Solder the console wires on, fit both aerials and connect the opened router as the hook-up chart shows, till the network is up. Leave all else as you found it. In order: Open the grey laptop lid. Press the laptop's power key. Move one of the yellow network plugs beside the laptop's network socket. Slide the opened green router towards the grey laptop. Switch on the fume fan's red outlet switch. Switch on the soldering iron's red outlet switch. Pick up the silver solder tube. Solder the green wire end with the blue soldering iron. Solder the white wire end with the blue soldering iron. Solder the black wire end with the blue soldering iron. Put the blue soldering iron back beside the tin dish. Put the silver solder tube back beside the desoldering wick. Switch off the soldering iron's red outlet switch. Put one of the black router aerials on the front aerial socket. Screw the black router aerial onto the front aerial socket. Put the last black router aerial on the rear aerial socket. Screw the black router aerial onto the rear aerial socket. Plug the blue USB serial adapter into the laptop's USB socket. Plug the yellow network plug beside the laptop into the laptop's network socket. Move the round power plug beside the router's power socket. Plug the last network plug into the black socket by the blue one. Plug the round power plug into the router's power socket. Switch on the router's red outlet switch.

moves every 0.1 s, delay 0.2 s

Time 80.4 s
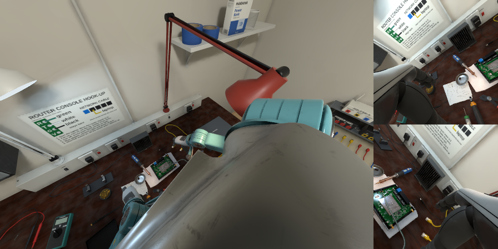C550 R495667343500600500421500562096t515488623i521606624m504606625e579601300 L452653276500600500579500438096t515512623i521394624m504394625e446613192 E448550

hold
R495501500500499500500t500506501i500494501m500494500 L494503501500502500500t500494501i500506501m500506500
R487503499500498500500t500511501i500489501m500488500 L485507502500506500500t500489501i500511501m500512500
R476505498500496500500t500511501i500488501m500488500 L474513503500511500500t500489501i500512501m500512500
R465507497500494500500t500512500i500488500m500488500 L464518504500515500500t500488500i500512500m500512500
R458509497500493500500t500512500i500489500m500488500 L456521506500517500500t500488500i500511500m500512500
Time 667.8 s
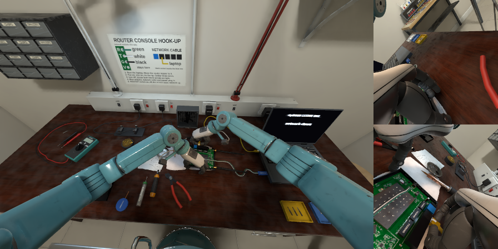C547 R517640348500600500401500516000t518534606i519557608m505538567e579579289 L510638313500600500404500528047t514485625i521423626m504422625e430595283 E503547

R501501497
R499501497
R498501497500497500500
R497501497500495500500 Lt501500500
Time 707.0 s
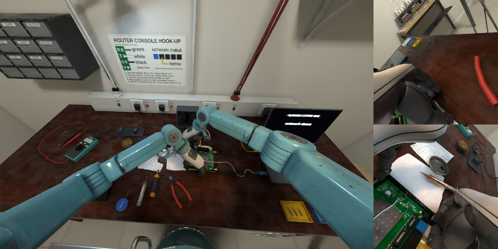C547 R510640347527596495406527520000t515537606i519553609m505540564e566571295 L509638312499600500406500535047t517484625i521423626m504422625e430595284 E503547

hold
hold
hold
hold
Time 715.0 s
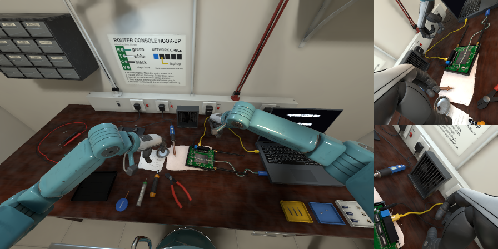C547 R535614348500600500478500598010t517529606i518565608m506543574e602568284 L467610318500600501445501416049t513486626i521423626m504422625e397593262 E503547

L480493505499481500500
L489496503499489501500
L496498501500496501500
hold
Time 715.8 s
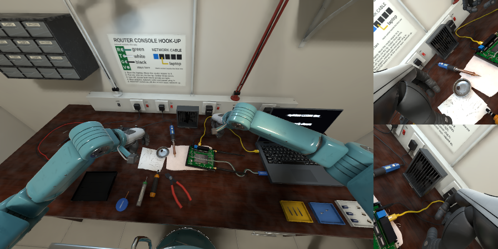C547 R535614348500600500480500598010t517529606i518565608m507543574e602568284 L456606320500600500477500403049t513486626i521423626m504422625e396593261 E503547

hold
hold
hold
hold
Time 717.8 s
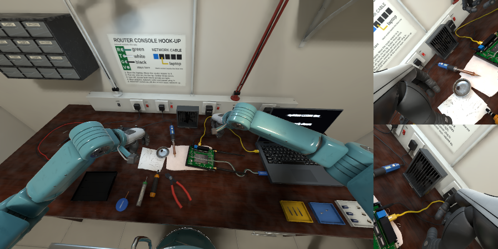C547 R535614348500600500480500598010t517529606i518565608m506543574e602568284 L456606320500600500477500403049t513486626i521423626m504422625e397593261 E503547

hold
hold
hold
hold
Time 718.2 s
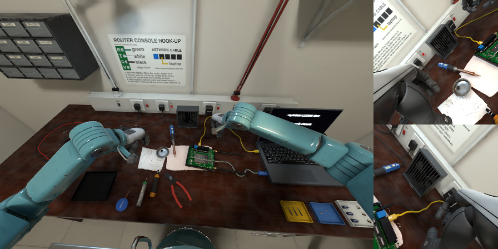C547 R535614348500600500480500598010t517529606i518565608m506543574e602568284 L456606320500600500477500403049t513486626i521423626m504422625e396593261 E503547

hold
hold
hold
hold
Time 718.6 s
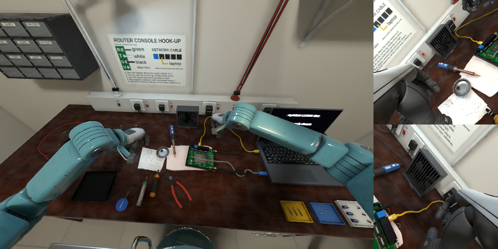C547 R535614348500600500480500598010t517529606i518565608m507543574e602568284 L456606320500600500477500403049t513486626i521423626m504422625e397593261 E503547

hold
hold
hold
hold
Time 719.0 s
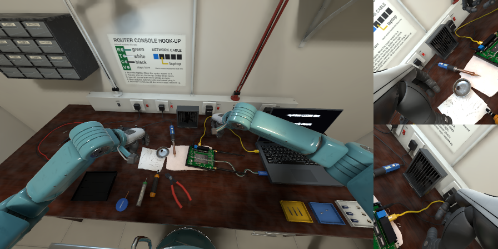C547 R535614348500600500480500598010t517529606i518565608m507543574e602568284 L456606320500600500477500403049t513486626i521423626m504422625e397593261 E503547

hold
hold
hold
hold
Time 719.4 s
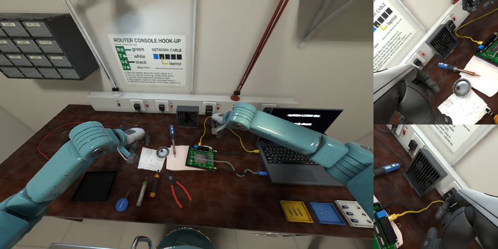C547 R535614348500600500480500598010t517529606i518565608m507543574e602568284 L456606320500600500477500403049t513486626i521423626m504422625e397593261 E503547

hold
Rt507504502i499506503m500500503
Rt531519501i499524511m499505524
Rt545537492i501558503m497543550
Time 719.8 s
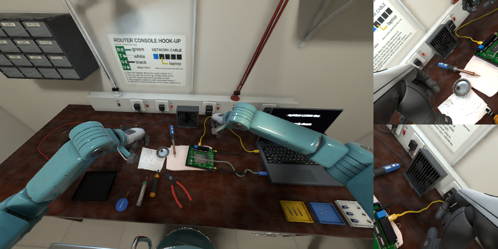C547 R535614348500600500480500598010t518529607i518565608m507543574e602568284 L456606320500600500477500403049t513486626i521423626m504422625e397593261 E503547

Rt541552478i507568488m495596534
Rt516556466i508552479m494600506
Rt495543471i508524483m503571479
Rt493523482i504506495m504518489
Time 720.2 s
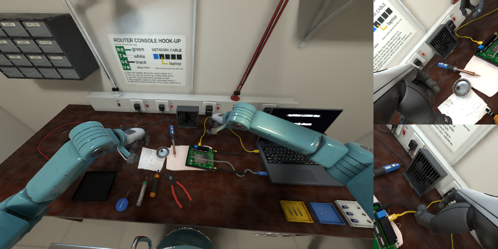C547 R535614348500600500480500598032t567569597i520629610m501605627e602568284 L456606320500600500477500403049t513486626i521423626m504422625e396593261 E503547

Rt494508494i503498503m504499501
Rt496495508i502488511m501461519
Rt490487516i503483514m501412503
Rt481481518i502476517m501401460
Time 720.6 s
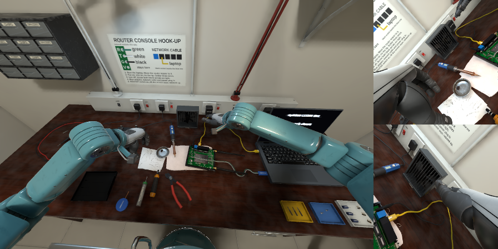C547 R535614348500600500480500598025t561601574i527640601m504643611e602568284 L456606320500600500477500403049t513486626i521423626m504422625e396593261 E503547

Rt478483512i501480512m501432442
Rt482489506
Rt491497499i500492503m500498484
Rt496497501i500497501m500500493
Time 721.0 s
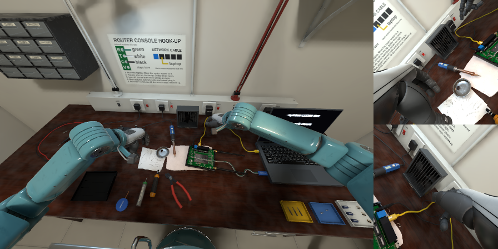C547 R535614348500600500480500598000t539583593i529615619m505540576e602568284 L456606320500600500477500403049t513486626i521423626m504422625e397593261 E503547

Rm500501495
hold
hold
Rt500499500
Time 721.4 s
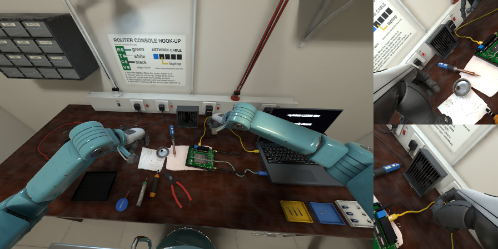C547 R535614348500600500480500598000t533579594i529610621m505540565e602568284 L456606320500600500477500403049t513486626i521423626m504422625e397593261 E503547

R501501503501500500500
R506504510503501500500
R512507518505503500500
R519510528509505501500e502502497
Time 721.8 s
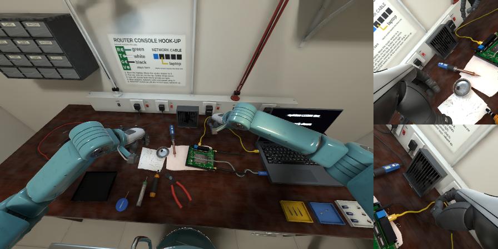C547 R536614349500600501480499598000t533578594i529610621m505540564e602569283 L456606320500600500477500403049t513486626i521423626m504422625e397593261 E503547

R524513536511506502500
R527515540513507502500
R527516541513507501500
R525515541512507501500
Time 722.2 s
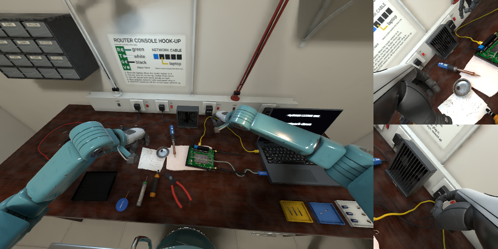C547 R544619362499599514488486598000t533578594i529610621m505540564e602571282 L456607320500600500477500403049t513486626i521423626m504422625e397593261 E503547

R521515539510505501500
R514513535507503501500
R507511530504502500500
R502508524
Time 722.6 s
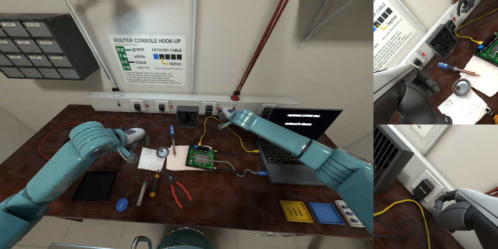C547 R554625380499596528496472596000t533578594i529610621m505540564e596575284 L456607320500600500477500403049t513486626i521423626m504422625e396593261 E503547

R501505519
R500501514
R500499510e493494507
R500497508e495494506
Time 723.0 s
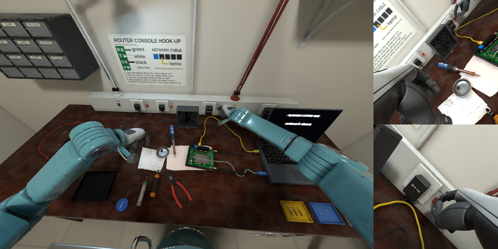C547 R555628389500595530497470595000t533578594i529610621m505540564e588574288 L456607320500600500477500403049t513486626i521423626m504422625e397593261 E503547

R501497508e495495505
Re495497503
hold
R501501502
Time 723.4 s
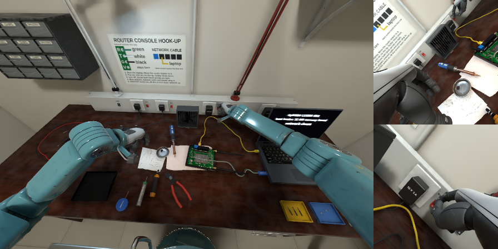C547 R555627392500595531497469595000t533578594i529604623m505540564e586572290 L456606320500600500477500403049t513486626i521423626m504422625e397593262 E503547

R500501499i500507498
R500500490i500508497
R499498479i500509497
R498496469i500504499
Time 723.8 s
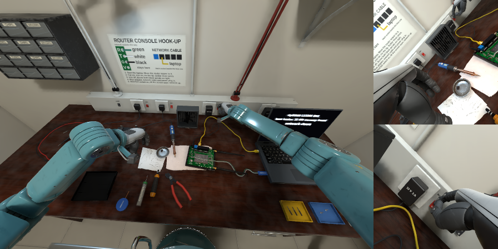C547 R555627392500595531497469595000t533578594i528606622m505540564e588573289 L456607320500600500477500403049t513486626i521423626m504422625e397593262 E503547

R496495464498500500500i500499501
R494494461496499500500
R492493457494498500500e525497485
R489491452493498500500e523494486
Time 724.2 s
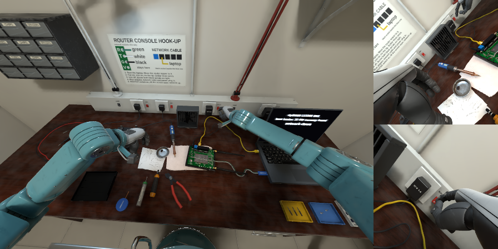C547 R554625379500596530497470595000t533578594i529612621m505540564e599575282 L456607320500600500477500403049t513486626i521423626m504422625e396593261 E503547

R488490449491498499500
R487489447490497499500
R487489447490497500500
R487489448490498500500
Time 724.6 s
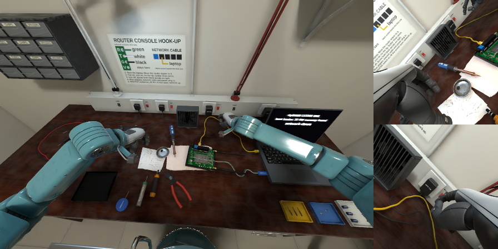C547 R549621358500598520494480598000t533578594i529610621m505540564e608573276 L456607320500600500477500403049t513486626i521423626m504422625e396593261 E503547

R487490449490498499500e509494495
R488490451491498499500e507494497
R489491457492498499500e505496498
R492494467494498499500
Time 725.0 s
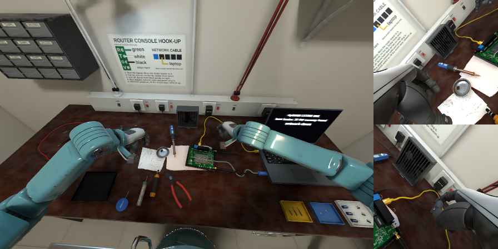C547 R541617332500600508491492599000t533578594i529610621m505540564e609572269 L454607316500600500477500403049t513486626i521423626m504422625e394594258 E503547

R494496478495499500500
R497498489
hold
hold
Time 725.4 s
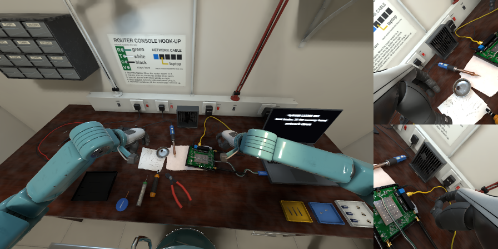C547 R539615319500600500489500599000t533578594i529610621m505540564e610572268 L454607316500600500477500403049t513486626i521423626m504422625e394594258 E503547

hold
hold
hold
hold
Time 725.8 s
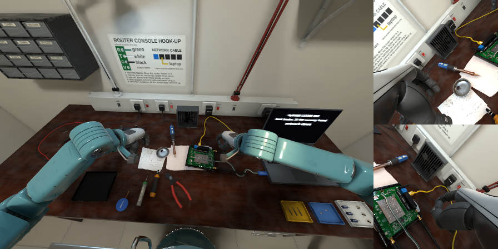C547 R538615319500600500489500599000t533578594i529610621m505540564e610572268 L454607316500600500477500403049t513486626i521423626m504422625e394594258 E503547

hold
hold
hold
hold
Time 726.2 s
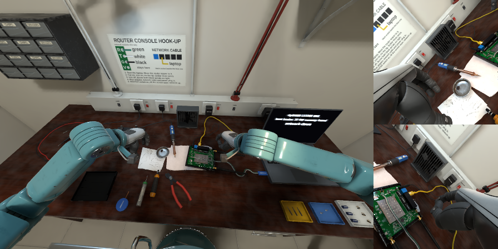C547 R538615319500600500489500599000t533578594i529610621m505540564e610572268 L454607316500600500477500403049t513486626i521423626m504422625e394594258 E503547

hold
hold
hold
hold
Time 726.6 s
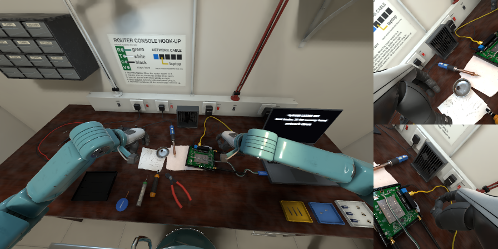C547 R538615319500600500489500599000t533578594i529610621m505540564e610572268 L454607316500600500477500403049t513486626i521423626m504422625e394594258 E503547

hold
hold
hold
hold
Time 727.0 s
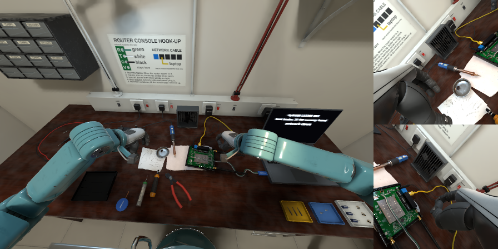C547 R538615319500600500489500599000t533578594i529610621m505540564e610572268 L454607316500600500477500403049t513486626i521423626m504422625e394594258 E503547

hold
hold
hold
hold
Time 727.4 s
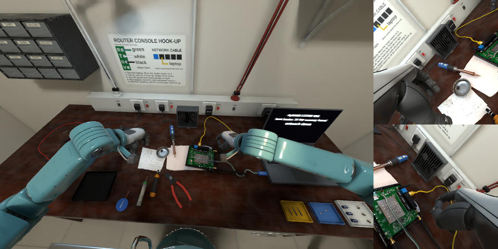C547 R538615319500600500489500599000t533578594i529610621m505540564e610572268 L454607316500600500477500403049t513486626i521423626m504422625e394594258 E503547

hold
hold
hold
hold
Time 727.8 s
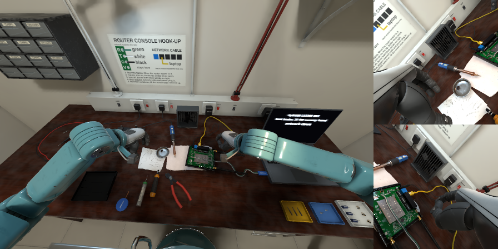C547 R538615319500600500489500599000t533578594i529610621m505540564e610572268 L454607316500600500477500403049t513486626i521423626m504422625e394594258 E503547

hold
hold
hold
hold
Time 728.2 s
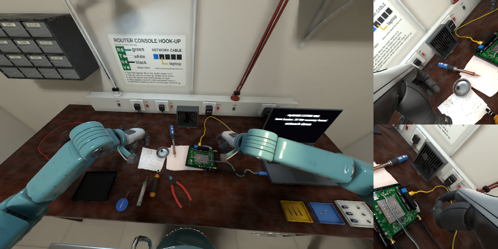C547 R538615319500600500489500599000t533578594i529610621m505540564e610572268 L454607316500600500477500403049t513486626i521423626m504422625e394594258 E503547

hold
hold
hold
hold
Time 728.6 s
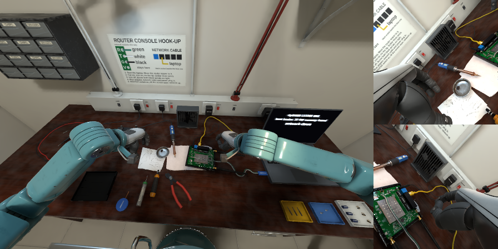C547 R538615319500600500489500599000t533578594i529610621m505540564e610572268 L454607316500600500477500403049t513486626i521423626m504422625e394594258 E503547

hold
hold
hold
hold
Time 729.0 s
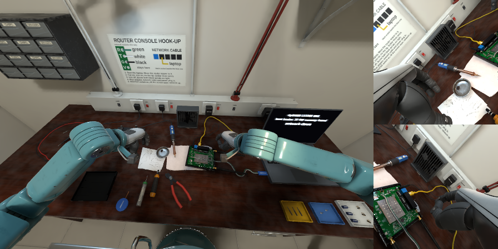C547 R538615319500600500489500599000t533578594i529610621m505540564e610572268 L454607316500600500477500403049t513486626i521423626m504422625e394594258 E503547

hold
hold
hold
hold
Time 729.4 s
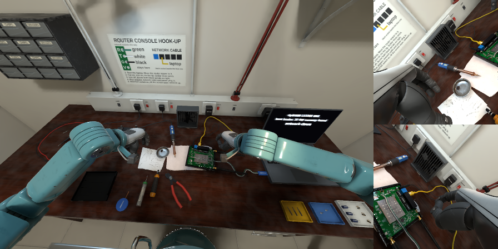C547 R538615319500600500489500599000t533578594i529610621m505540564e610572268 L454607316500600500477500403049t513486626i521423626m504422625e394594258 E503547

hold
hold
hold
hold
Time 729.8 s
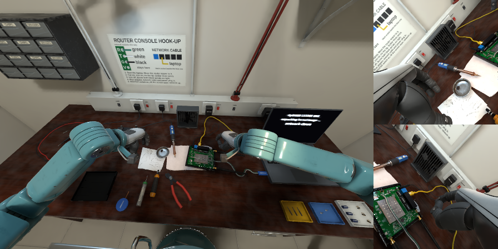C547 R538615319500600500489500599000t533578594i529610621m505540564e610572268 L454607316500600500477500403049t513486626i521423626m504422625e394594258 E503547

hold
hold
hold
hold
